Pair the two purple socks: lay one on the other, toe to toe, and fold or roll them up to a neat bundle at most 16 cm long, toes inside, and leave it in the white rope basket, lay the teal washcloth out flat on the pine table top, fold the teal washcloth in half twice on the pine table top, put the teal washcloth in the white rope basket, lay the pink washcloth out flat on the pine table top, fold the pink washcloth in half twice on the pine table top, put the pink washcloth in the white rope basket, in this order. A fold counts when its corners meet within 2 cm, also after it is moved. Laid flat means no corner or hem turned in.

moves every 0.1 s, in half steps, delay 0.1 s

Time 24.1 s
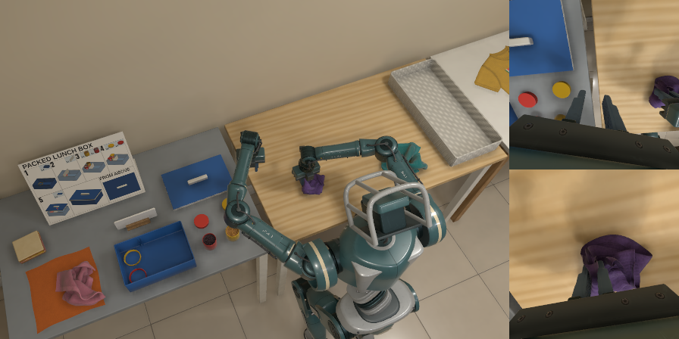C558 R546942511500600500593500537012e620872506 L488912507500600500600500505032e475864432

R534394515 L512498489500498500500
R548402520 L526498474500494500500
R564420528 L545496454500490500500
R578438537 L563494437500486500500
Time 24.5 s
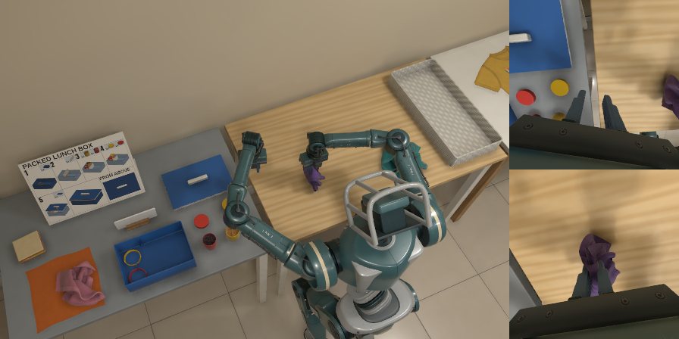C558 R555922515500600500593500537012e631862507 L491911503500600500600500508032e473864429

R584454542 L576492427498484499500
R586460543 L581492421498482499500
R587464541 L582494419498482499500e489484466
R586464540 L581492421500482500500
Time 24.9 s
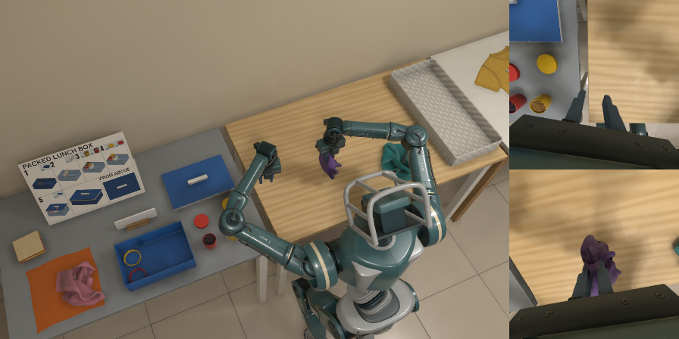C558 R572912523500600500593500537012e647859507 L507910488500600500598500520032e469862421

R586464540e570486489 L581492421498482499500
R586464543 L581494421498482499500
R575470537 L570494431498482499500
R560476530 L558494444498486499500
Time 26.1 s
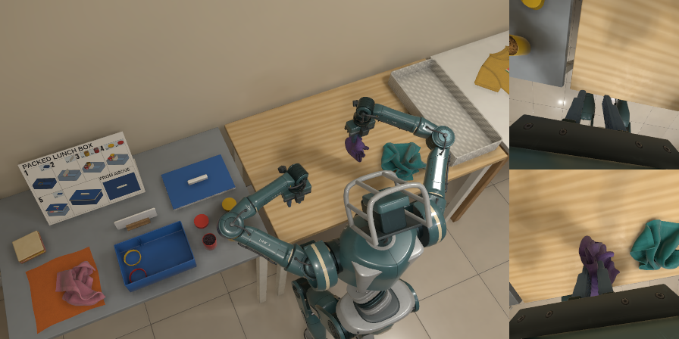C558 R597901535500600500593500537012e664857504 L529907465500600500593500537032e470858418

B500497500
B500494500
L502500501 B500490500
B500487500
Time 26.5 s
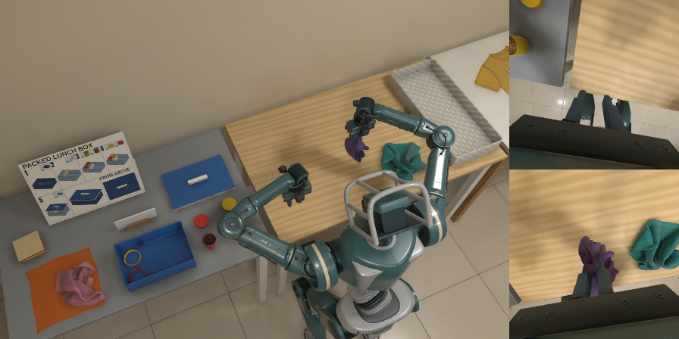C558 R598902535500600500593500537012e666857505 L530907465500600500593500537032e472858419

B500484500
B501481500
B501478500
B501476500
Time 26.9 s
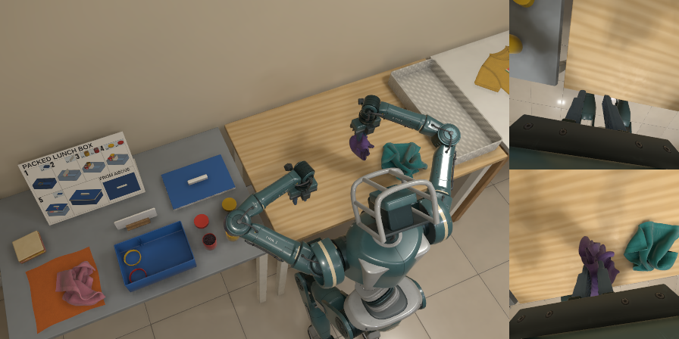C558 R605901538500600500593500537012e673857508 L537907468500600500593500537032e479858422

B500473500
B500470500
B500468500
B501466500
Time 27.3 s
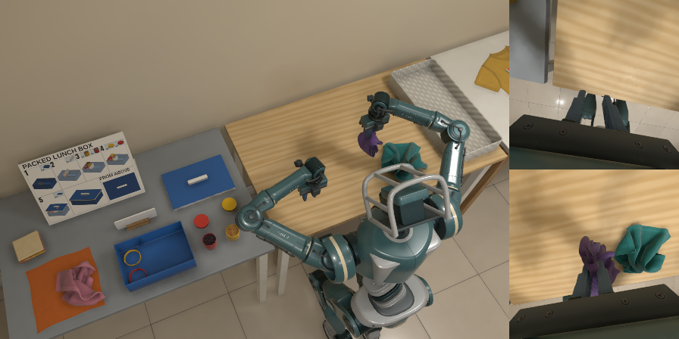C558 R614902542500600500593500537012e681857511 L546908472500600500593500537032e487858425

B501464500
B501463500
B501462500
B501461500
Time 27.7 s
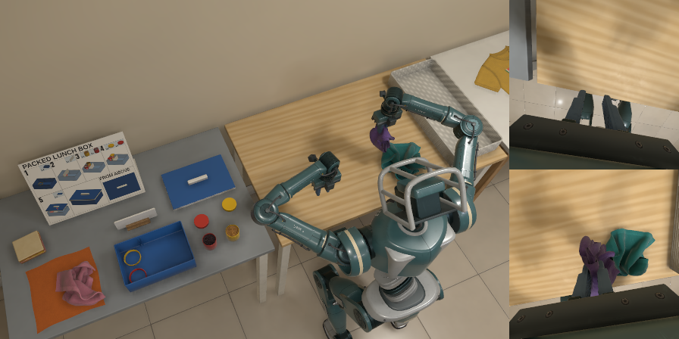C558 R630902548500600500593500537012e699857519 L562907479500600500593500537032e504858433

B501460500
B500460500
R500500500 B500459500
B501459500
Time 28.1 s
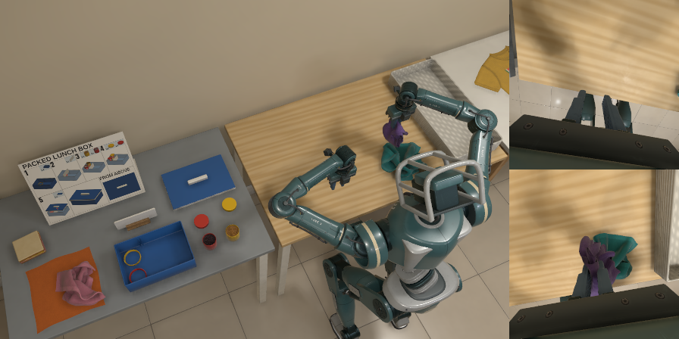C558 R645902555500600500593500537012e714857525 L577908485500600500593500537032e520858439

B501459500
B501460500
B501461500
B501463500
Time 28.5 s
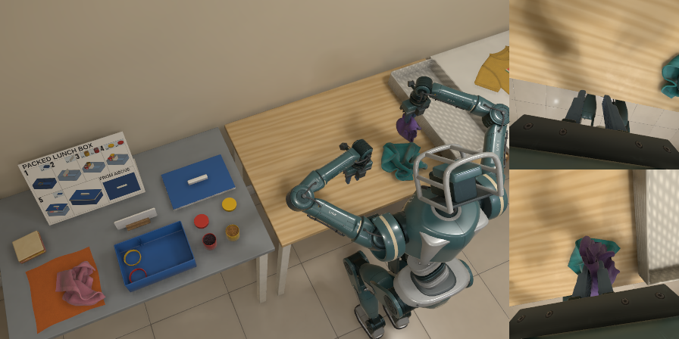C558 R661902561500600500593500537012e730857532 L593907492500600500593500537032e535858446

B500464500
B500464500
B501466500
B501469500
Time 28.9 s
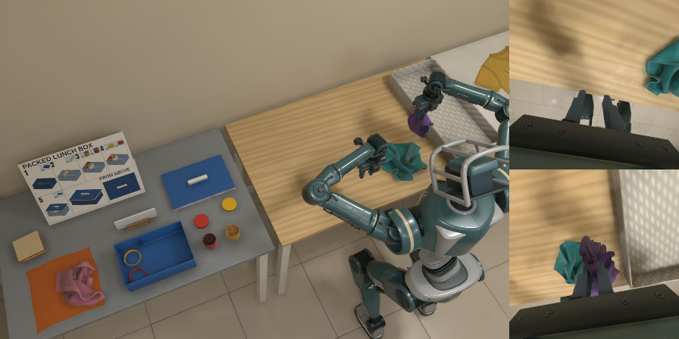C558 R675902567500600500593500537012e744857537 L607907497500600500593500537032e549858451

B501472500
B500474500
B500476500
B500479500
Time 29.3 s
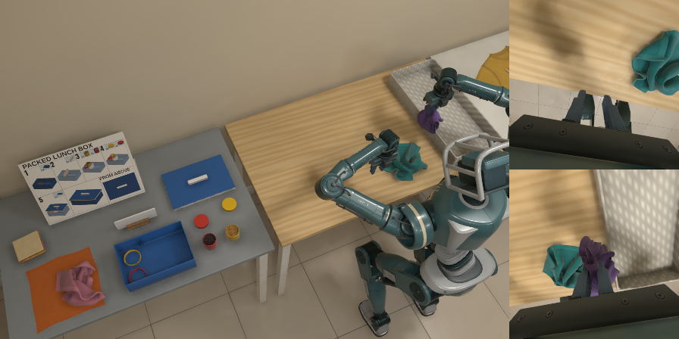C558 R686902572500600500593500537012e754857542 L618908502500600500593500537032e560858456

B501482500
B501485500
B500488500
B500492500
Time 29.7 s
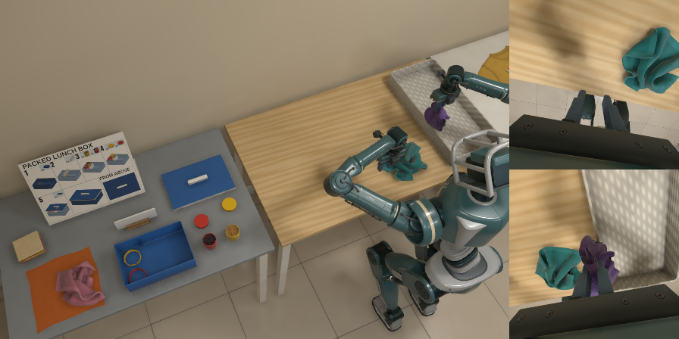C558 R692902574500600500593500537012e759857544 L624908505500600500593500537032e564858458

B500495500
hold
hold
R500500500
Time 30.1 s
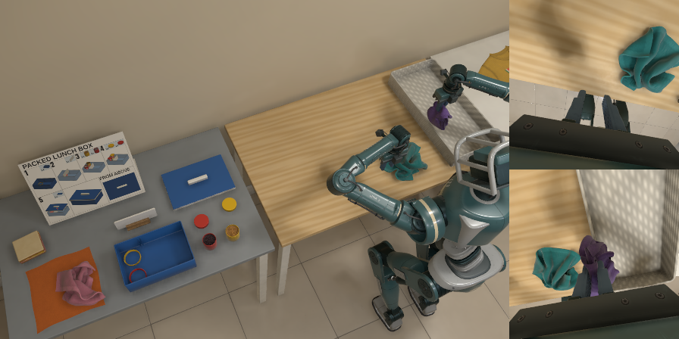C558 R694902575500600500593500537012e761857545 L626908506500600500593500537032e567858459

hold
hold
hold
hold
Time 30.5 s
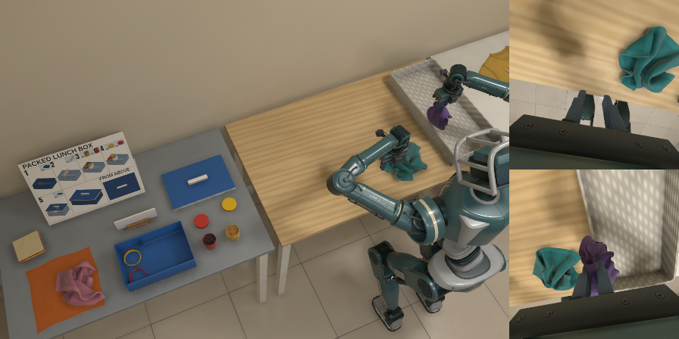C558 R694902575500600500593500537012e761857545 L626908505500600500593500537032e567858459

hold
hold
hold
R505502532507500501500
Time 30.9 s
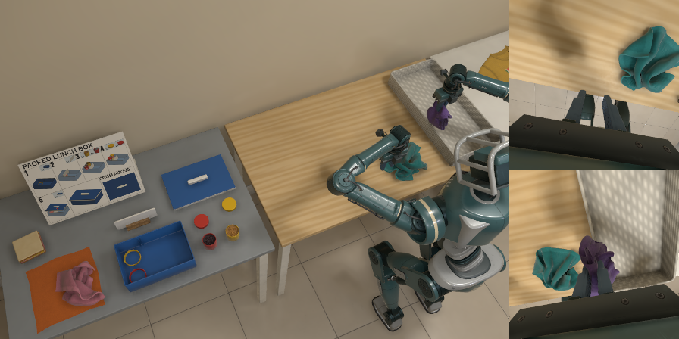C558 R694902575500600500593500537012e761857545 L626908505500600500593500537032e567858459

R512504566516500500500
R516506592521500499500
R518506603524502499500
R518506609527502498500
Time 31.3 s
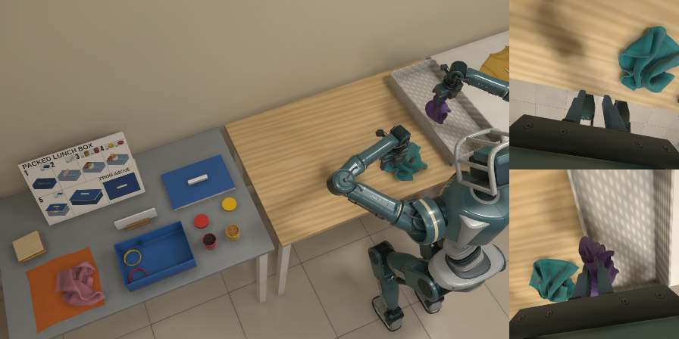C558 R697903590501599511593495537012e759859546 L626908505500600500593500537032e567858459

R520506610527502498500
R520506613527502498500
R519506612527502498500
R517506611527502498500
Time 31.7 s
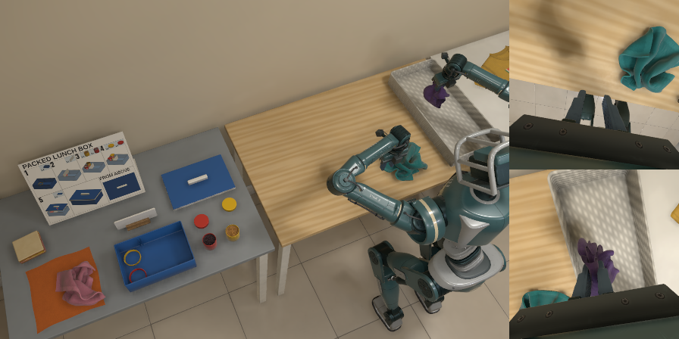C558 R701904610502596526593489534012e756860547 L626907505500600500593500537032e567858459

R519506612527504498500
R520508613527504498500
R518514609526504500500
R520536597524504501500
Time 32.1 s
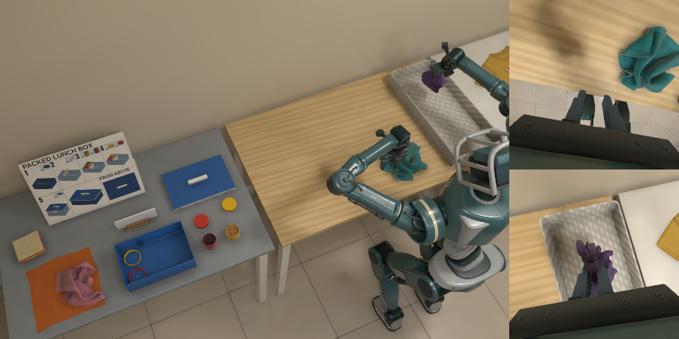C558 R706906635504589545594481529012e743865550 L626908505500600500593500537032e567858459

R519560579520504501500
R515586548
R501600518506502499500
R477600494
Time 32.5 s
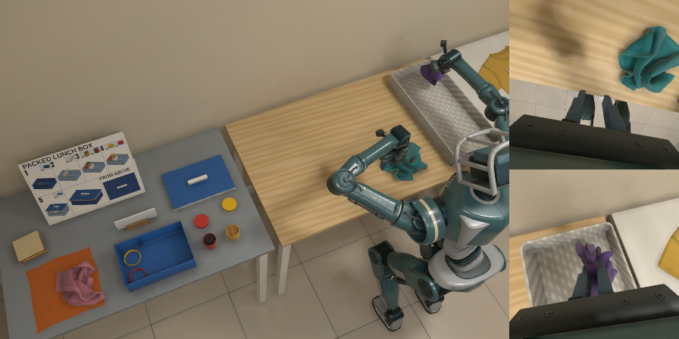C558 R709920649505584554594478525012e737876551 L626908505500600500593500537032e567858459

R452588480
R437572473
R437558473
R446546478
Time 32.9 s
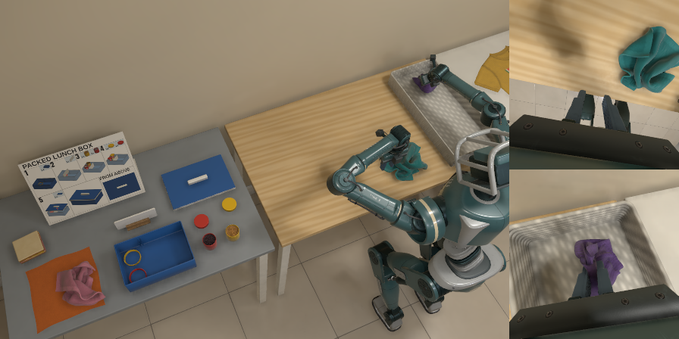C558 R701936646506584555594478524012e735881551 L626908505500600500593500537032e567858459

R452534480500498500540
R463494486498498503540
R471454485497496508536
R483420476494494511500
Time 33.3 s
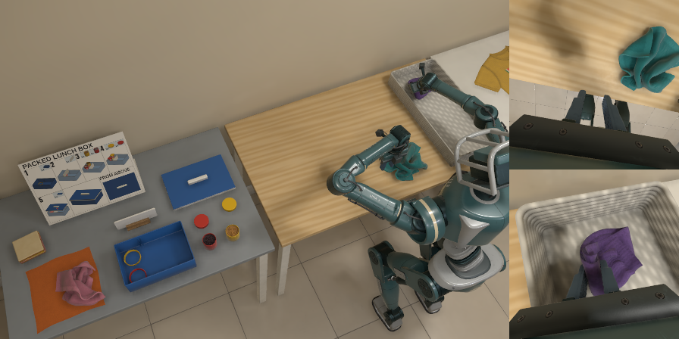C558 R691942641505584554594478525028e730884550 L626908506500600500593500537032e567858459

R494412459488492511516
R505432430487494507500e576440501
R510462403483496502497
R516480387481498498500
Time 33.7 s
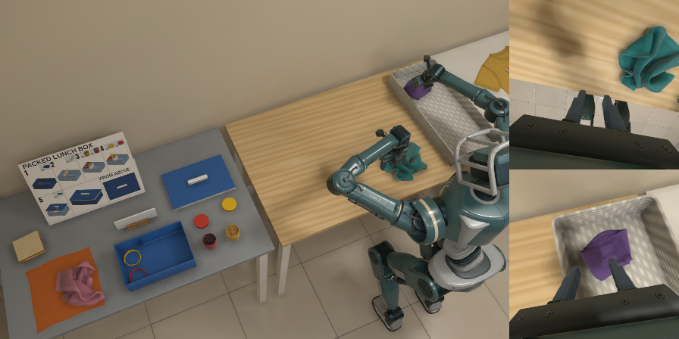C558 R689926633496587549594487531053e741873551 L626908505500600500593500537032e567858459

R516484387481498498497
R516482387482498496500
R514482389482498496497
R516484387481498498500
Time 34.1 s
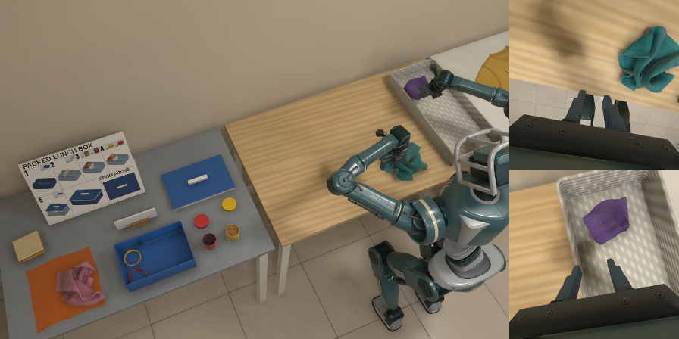C558 R692921607497593537593490534044e759865548 L626908505500600500593500537032e567858459

R516484387481498498500
R516484387481500498500
R514484386481500498495
R514482386481500498500e530482485
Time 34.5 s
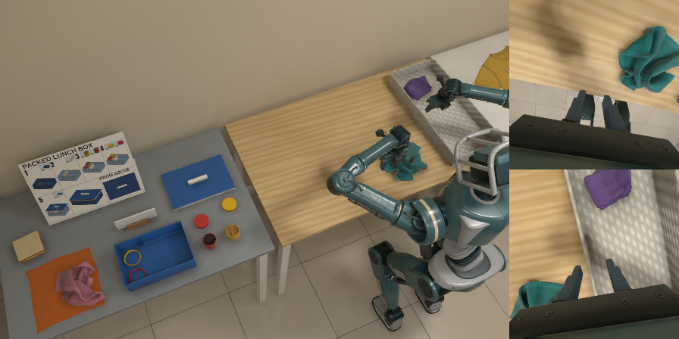C558 R694917583498597525593493536040e767863545 L626908505500600500593500537032e567858459

R514482389481500498497e524482486
R514484389481500498500e521484486
R514484386481500498500
R514482386481500498500
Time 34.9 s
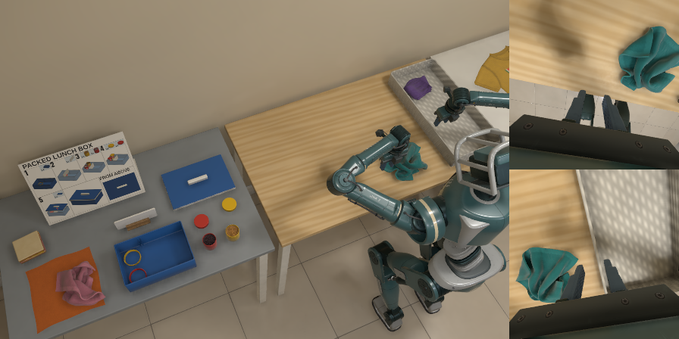C558 R697913560498599513593496537036e772859542 L626908505500600500593500537032e567858459

R513482390481500498496
R512486405484500498500
R509488428487500497500
R504494460
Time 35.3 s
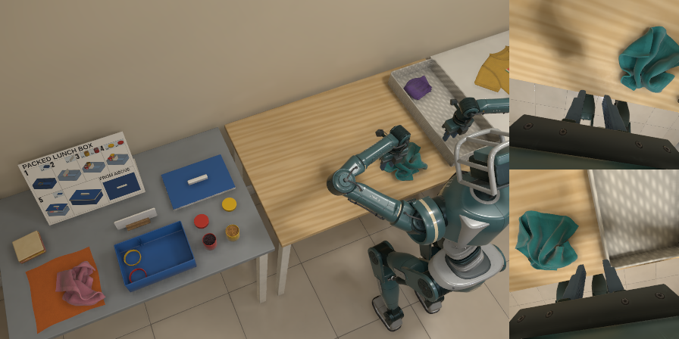C558 R699910541499600504593499537032e774858540 L626907505500600500593500537032e567858459

R501498483
R500500497
hold
R499502502499504502500 L502502501
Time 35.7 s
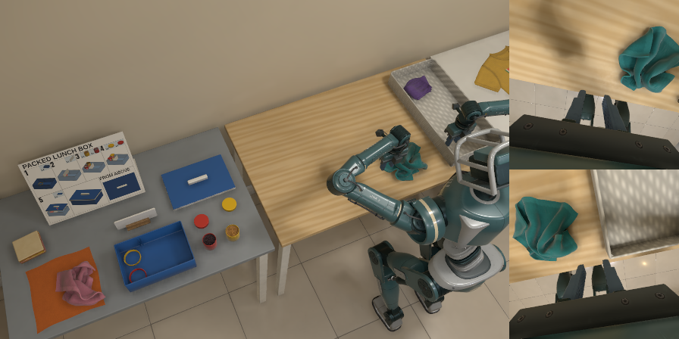C558 R700909535500600500593500537032e774858540 L626908505500600500593500537032e567858459

R493508505499522502500e496494499 L504508508500492500500
R488516511500542500500 L506516518500484500500
R484520518500560500500 L509522525500480500500
R483524522500570500500 L509526527500478500500
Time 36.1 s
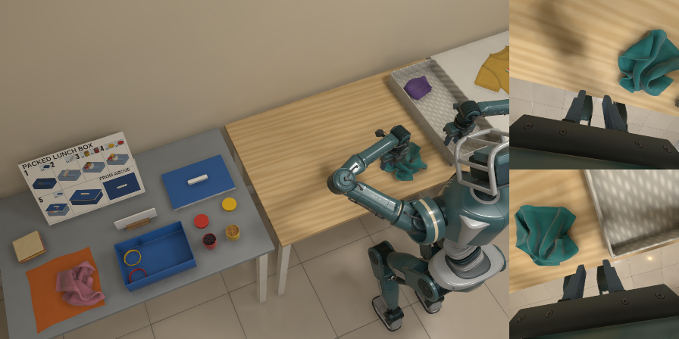C558 R698911537500600500598500517032e773857541 L627910508500600500590500543032e568858462

R481526523500574500500 L510526529500474500500
R480526522500574500500e479496507 L512528530500474500500
R480526522502574501500e481492505 L512528530500474500500
R479524519502574501500 L510526529500474500500
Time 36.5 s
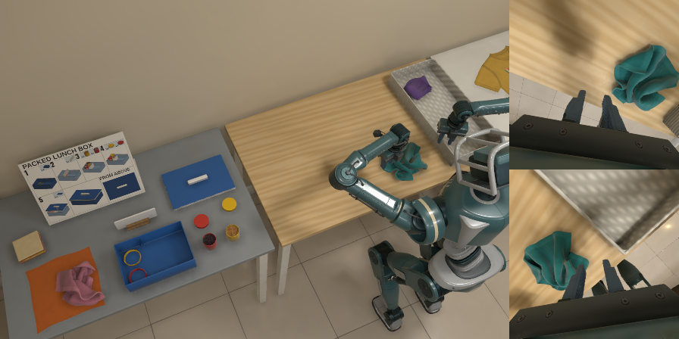C558 R695916541500600500596500471032e769857542 L629915513500600500582500557032e570859466

R479526519500576500500 L510526529502476501500
R481526521500576500500 L512526530502476501500
R481526521502574501500 L513528528500474500500
R481524521502574501500e478498505 L513526528501474498500
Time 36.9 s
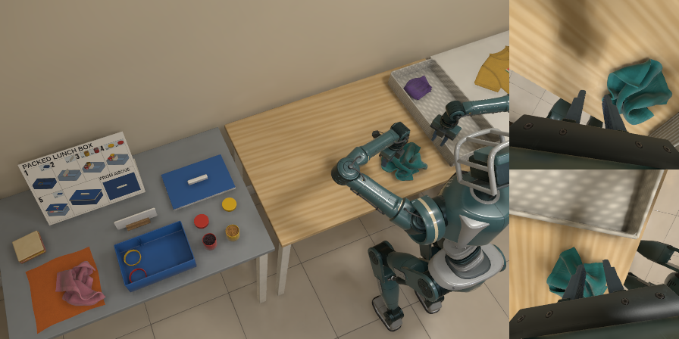C558 R690922546500600500562500421032e764858544 L632921520499600500569501573032e574861474

R480526522500574500500e478496505 L510526529501476498500
R480524522500574500500 L510526529500476500500
R481526521502574501500 L512528530500474500500
R481526521502574501500 L512526530500474500500
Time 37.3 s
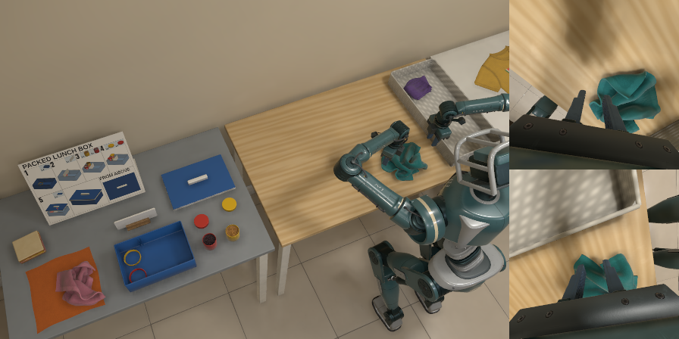C558 R686927551501600500513500401032e758858546 L635927526500600500554500584032e577863479

R479526519500574503500 L510528529500476500500e518502522
R481528521499574502500 L510530529502476501500e520504523
R484540518500564500500 L509540525502478501500
R486554514500550500500 L508556519500482500500
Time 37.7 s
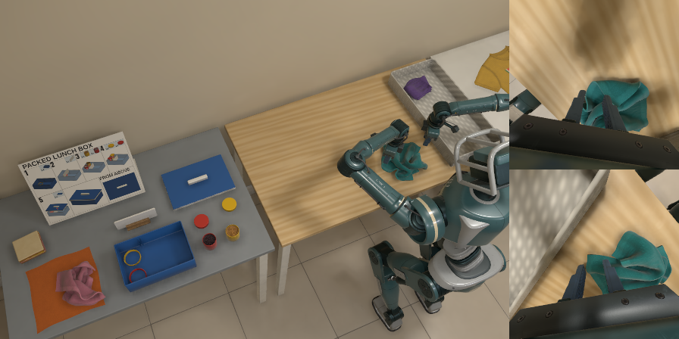C558 R682933555500600500460500408032e753860547 L637933532500600500538500592032e581865484

R491562508500530500500 L504564511
R498564503e484520508 L501564506
R500560500e487522507 L500560500
R500550500502500501468 L500552500502500501468
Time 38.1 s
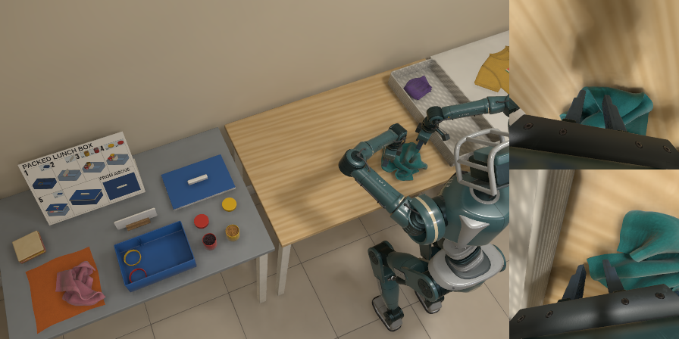C558 R681945556500600499444500417032e750864549 L638945534500600499533501595032e582870487

R498534496 L502532504
R495514493 L501518506
L500518503496500499500
hold
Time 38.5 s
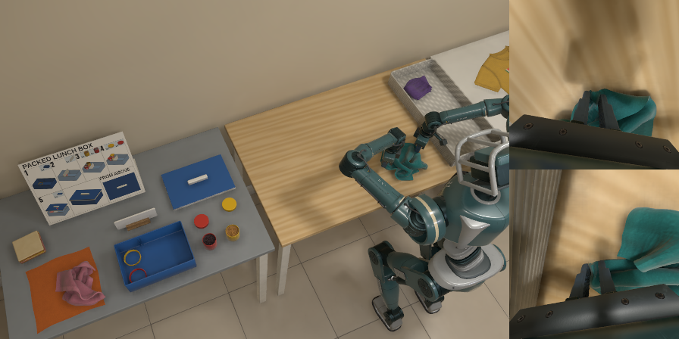C558 R680950555499600500444499417012e749866549 L639949536500600502532498595013e583873488

hold
R504514501
hold
hold
R506482492498490499500 L492486484494506501500
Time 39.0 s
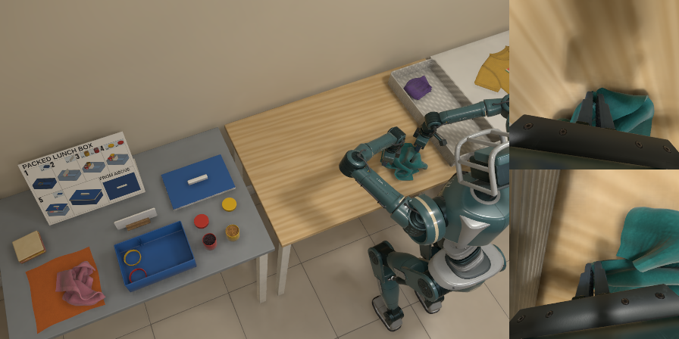C558 R680950555499600500444500417004e749866549 L639949536501600502532498595008e583873488

R509448482497482498500 L488452470494512498500
R507412472497476500500 L486416466497516498500
R508392468497472500500 L486394463497518498500
R509388469496470502500e525448481 L486388463497520498500e479446455
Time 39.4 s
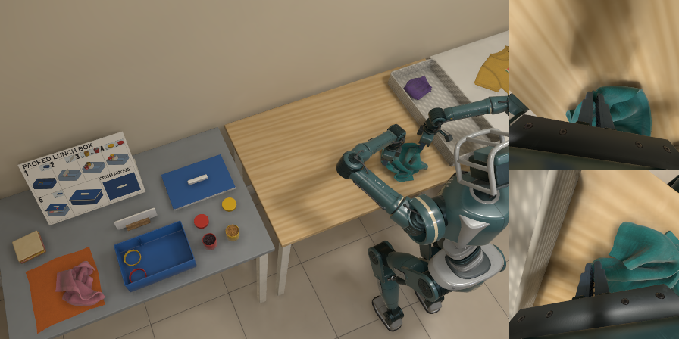C558 R681935550499600498458498409004e754859547 L636935530502600499542500591007e578866482

R508392468494470501500 L487390462495520496500e481448457
R507394462494470501500 L485392458495520496500e482456455
R507396459494466501500 L483394454495522496500e484464456
R506398454494464501500 L483398448495526496500e483466454
